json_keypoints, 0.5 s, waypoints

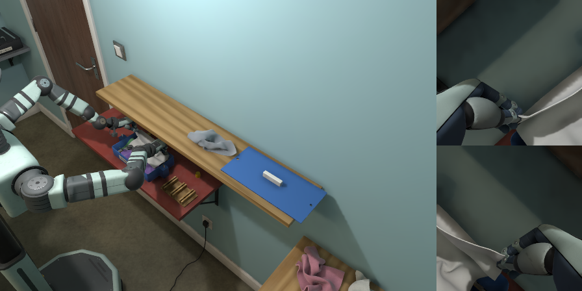R 657 -71 910, 36 22 -91, 92 7 39, 0, tips 12 39 105, 18 43 106, 2 39 105, -11 38 102. L 652 129 913, 38 -20 -90, -92 -1 -38, 0, tips 12 -40 104, 19 -45 106, 4 -35 104, -10 -38 102. Base. Camera -49 -1132 2116, 53 50 -69, 69 -72 1
{"right": {"points": [613.7, -97.4, 1019.0, 647.9, -71.5, 906.4, 666.3, -70.1, 914.1], "thumb": [12.3, 38.6, 104.8], "index": [18.5, 42.7, 105.7], "middle": [2.5, 39.1, 105.0], "ring": [-10.6, 38.1, 101.9]}, "left": {"points": [606.8, 152.9, 1021.9, 643.0, 128.7, 909.6, 661.4, 128.9, 917.3], "thumb": [12.0, -39.7, 104.5], "index": [18.9, -44.7, 106.3], "middle": [3.6, -34.9, 103.6], "ring": [-10.4, -38.1, 101.8]}, "base": [0.0, 0.0, 0.000]}

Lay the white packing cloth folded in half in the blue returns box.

{"right": {"points": [602.8, -99.2, 1012.1, 627.8, -74.1, 897.1, 646.8, -72.7, 903.2], "thumb": [17.8, 73.2, 84.9], "index": [14.8, 19.5, 93.0], "middle": [4.1, 30.1, 99.3], "ring": [-10.6, 38.5, 101.6]}, "left": {"points": [596.2, 152.3, 1015.1, 623.3, 127.5, 900.4, 642.3, 127.5, 906.7], "thumb": [17.4, -73.6, 84.2], "index": [15.3, -21.1, 93.8], "middle": [4.7, -28.8, 99.7], "ring": [-10.4, -38.7, 101.6]}}
